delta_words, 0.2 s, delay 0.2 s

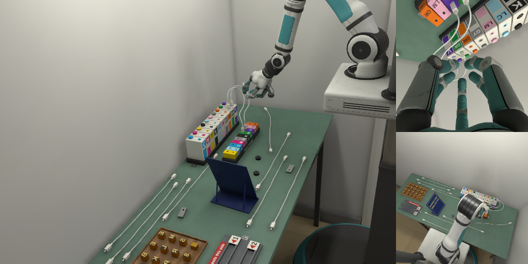R 174 732 1701, -53 75 40, -67 -66 33, 28, tips 0 -22 147, 20 -7 147, 13 18 147, -13 18 147, -21 -7 147. Base. Camera 1775, -5 48 88, 99 10 0

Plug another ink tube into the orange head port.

R right 34 up 1 near 25 ccw 12 tipright 11 open 1t500500500i500500500m500500500r500500500l501500500 B500500500
